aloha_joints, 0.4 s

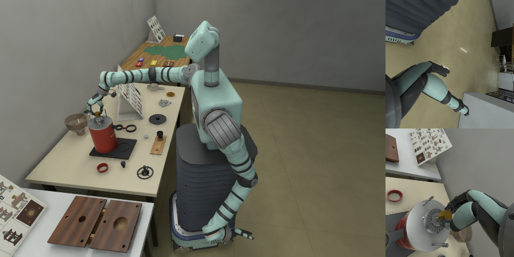R joints 61 55 -42 92 83 -80 46, 597 -214 981, 0 0 -100, 94 35 0, 19, tips 11 22 104, 18 54 104, 3 53 106. L joints -28 2 18 82 35 -137 -18, -130 396 652, -89 45 7, 31 49 81, 81, tips 13 10 103, 18 -89 104, 3 -90 105. Torso joints 256. Base. Camera 262 782 1633, -16 -77 -62, -99 16 5
[-0.492, 0.033, 0.319, 1.424, 0.608, -2.392, -0.320, 1.00, 0.013, 0.010, 0.103, 0.018, -0.089, 0.104, 0.003, -0.090, 0.105, 1.062, 0.961, -0.728, 1.612, 1.457, -1.396, 0.811, 0.23, 0.011, 0.022, 0.104, 0.018, 0.054, 0.104, 0.003, 0.053, 0.106, 0.256, 0.000, 0.000, 0.000]

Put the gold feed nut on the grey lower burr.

[-0.492, 0.033, 0.318, 1.423, 0.608, -2.391, -0.320, 1.00, 0.013, 0.010, 0.103, 0.018, -0.089, 0.104, 0.003, -0.090, 0.105, 1.060, 0.964, -0.736, 1.637, 1.423, -1.400, 0.830, 0.05, 0.013, 0.046, 0.095, 0.017, 0.043, 0.100, 0.004, 0.039, 0.099, 0.256, 0.000, 0.000, 0.000]
